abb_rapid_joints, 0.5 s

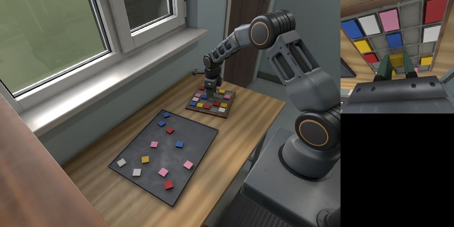R joints 22 46 88 0 46 -37, 540 -188 57, -1 1 -100, 27 -96 -1, 29. Torso joints 479. Base. Camera 106 545 689, 54 -51 -67, -75 -66 -9
MoveAbsJ [21.5,46.2,87.9,0.5,46.5,-37.4], vmax, fine, tool0;
g_MoveTo 29.2;
Set_torso [478.6];
Set_base [0.0,0.0,0.0];

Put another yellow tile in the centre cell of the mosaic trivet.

MoveAbsJ [21.6,47.5,88.3,0.1,44.3,-37.6], vmax, fine, tool0;
g_MoveTo 24.3;
